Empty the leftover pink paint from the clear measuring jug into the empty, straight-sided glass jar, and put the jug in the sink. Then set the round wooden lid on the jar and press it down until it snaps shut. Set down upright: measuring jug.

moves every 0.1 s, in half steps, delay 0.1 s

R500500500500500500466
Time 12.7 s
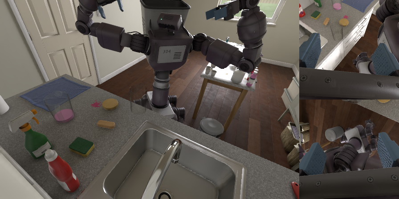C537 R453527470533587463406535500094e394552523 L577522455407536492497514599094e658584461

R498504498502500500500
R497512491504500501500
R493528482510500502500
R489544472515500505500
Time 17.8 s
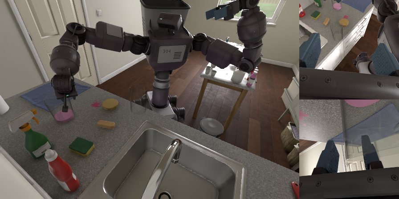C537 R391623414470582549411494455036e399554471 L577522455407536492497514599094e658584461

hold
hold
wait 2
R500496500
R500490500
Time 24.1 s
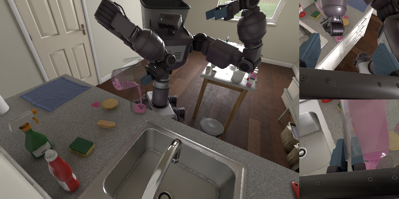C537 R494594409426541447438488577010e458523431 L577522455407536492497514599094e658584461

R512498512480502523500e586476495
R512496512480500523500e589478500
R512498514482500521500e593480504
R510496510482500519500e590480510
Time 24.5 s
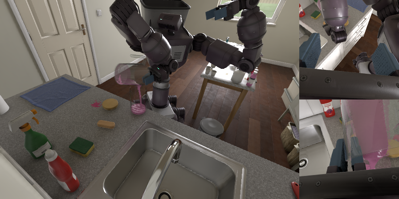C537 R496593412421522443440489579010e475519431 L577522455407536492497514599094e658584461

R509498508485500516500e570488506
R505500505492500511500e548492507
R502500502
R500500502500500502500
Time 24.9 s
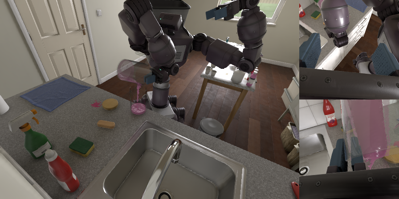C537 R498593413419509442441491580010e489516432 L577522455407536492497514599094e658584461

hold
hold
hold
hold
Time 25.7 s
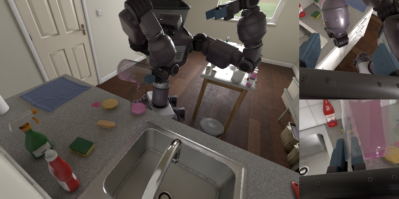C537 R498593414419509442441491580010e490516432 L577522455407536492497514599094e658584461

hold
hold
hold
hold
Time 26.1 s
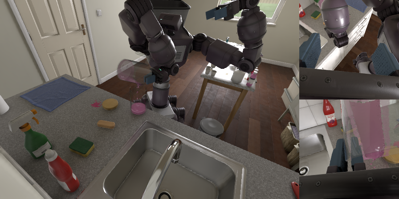C537 R498593414419509442441491580010e490516432 L577522455407536492497514599094e658584461

hold
hold
hold
hold
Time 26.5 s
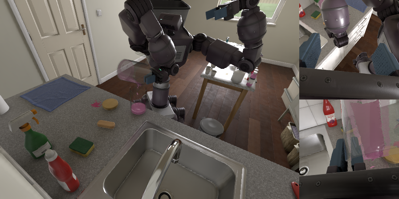C537 R498593414419509442441491580010e490516432 L577522455407536492497514599094e658584461

hold
hold
hold
hold
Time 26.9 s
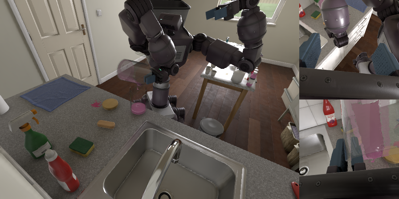C537 R498593414419509442441491580010e490516432 L577522455407536492497514599094e658584461

hold
hold
hold
hold
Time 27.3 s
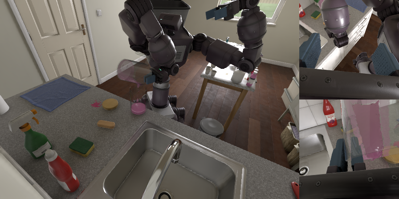C537 R498593414419509442441491580010e490516432 L577522455407536492497514599094e658584461

hold
hold
hold
hold
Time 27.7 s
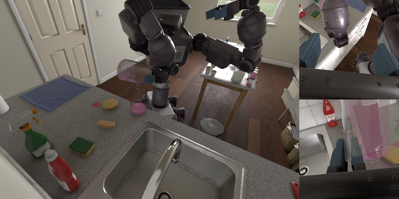C537 R498593414419509442441491580010e490516432 L577522455407536492497514599094e658584461

hold
hold
hold
hold
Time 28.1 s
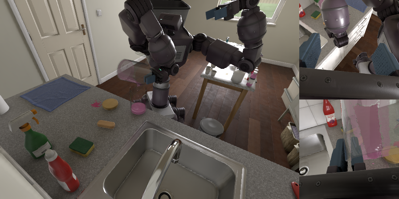C537 R498593414419509442441491580010e490516432 L577522455407536492497514599094e658584461

hold
hold
hold
hold
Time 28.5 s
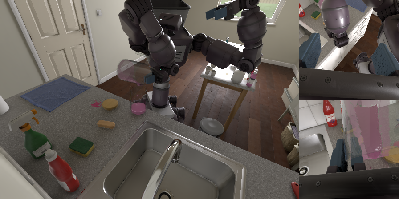C537 R498593414419509442441491580010e490516432 L577522455407536492497514599094e658584461

hold
hold
hold
hold
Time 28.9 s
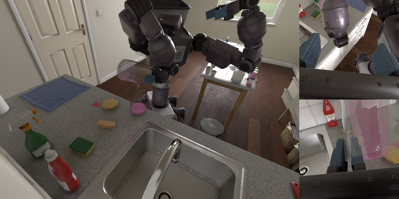C537 R498593414419509442441491580010e490516432 L577522455407536492497514599094e658584461

hold
hold
hold
hold
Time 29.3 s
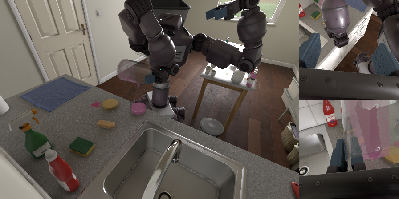C537 R498593414419509442441491580010e490516432 L577522455407536492497514599094e658584461

hold
hold
hold
hold
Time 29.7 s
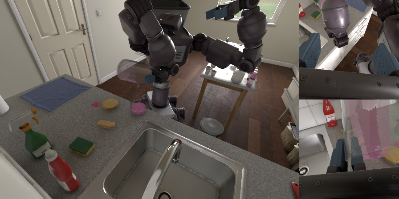C537 R498593414419509442441491580010e490516432 L577522455407536492497514599094e658584461

hold
hold
hold
hold
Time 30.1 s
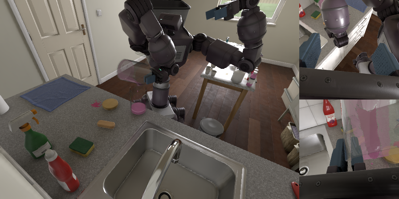C537 R498593414419509442441491580010e490516432 L577522455407536492497514599094e658584461

hold
hold
hold
hold
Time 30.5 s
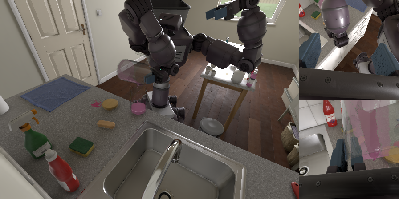C537 R498593414419509442441491580010e490516432 L577522455407536492497514599094e658584461

hold
hold
hold
hold
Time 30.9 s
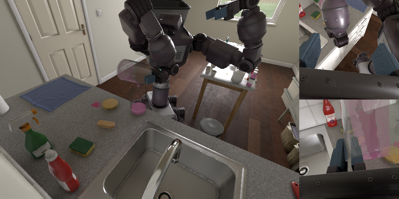C537 R498593414419509442441491580010e490516432 L577522455407536492497514599094e658584461

hold
hold
hold
hold
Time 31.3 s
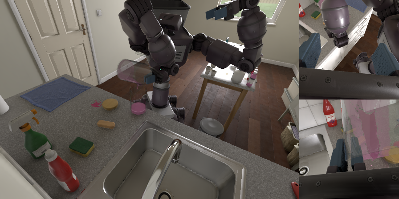C537 R498593414419509442441491580010e490516432 L577522455407536492497514599094e658584461

hold
hold
hold
hold
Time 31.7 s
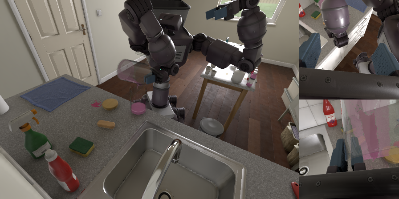C537 R498593414419509442441491580010e490516432 L577522455407536492497514599094e658584461

hold
hold
hold
hold
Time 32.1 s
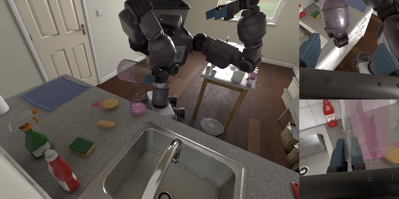C537 R498593414419509442441491580010e490516432 L577522455407536492497514599094e658584461

hold
hold
hold
hold
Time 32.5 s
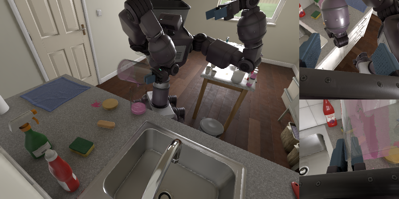C537 R498593414419509442441491580010e490516432 L577522455407536492497514599094e658584461

hold
hold
hold
hold
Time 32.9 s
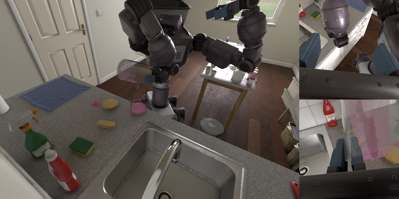C537 R498593414419509442441491580010e490516432 L577522455407536492497514599094e658584461

hold
hold
hold
hold
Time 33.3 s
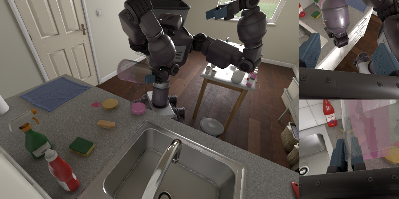C537 R498593414419509442441491580010e490516432 L577522455407536492497514599094e658584461

hold
hold
hold
hold
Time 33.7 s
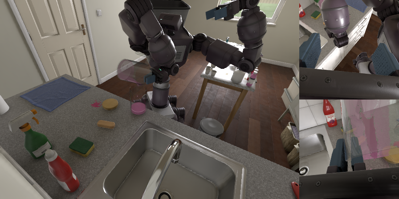C537 R498593414419509442441491580010e490516432 L577522455407536492497514599094e658584461

hold
hold
hold
hold
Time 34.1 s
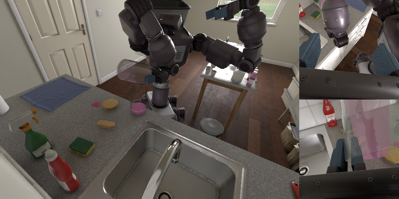C537 R498593414419509442441491580010e490516432 L577522455407536492497514599094e658584461

hold
hold
hold
hold
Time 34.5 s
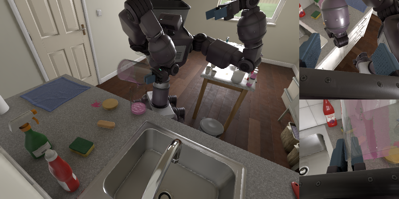C537 R498593414419509442441491580010e490516432 L577522455407536492497514599094e658584461

hold
hold
hold
hold
